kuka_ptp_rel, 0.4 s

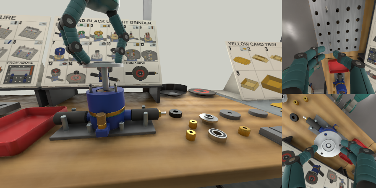R joints 129 36 -75 96 108 -93 -41, 423 46 166, -1 -1 -100, -64 77 0, 59, tips 0 -38 145, 12 38 147, -12 38 147. L joints 114 118 -74 113 -69 98 14, 373 452 195, 0 0 -100, 98 -17 0, 19, tips 0 19 145, 12 -18 146, -12 -18 147. Torso joints 395. Base. Head -6 16. Camera 190 -10 148, 96 -10 -27, -11 -99 0

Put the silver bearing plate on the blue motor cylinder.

R: PTP_REL {A1 -0.30, A2 -0.26, A3 -0.18, A4 -0.12, A5 -0.20, A6 0.12, A7 -0.01}
R: GRIP(44.6)
L: GRIP(19.3)
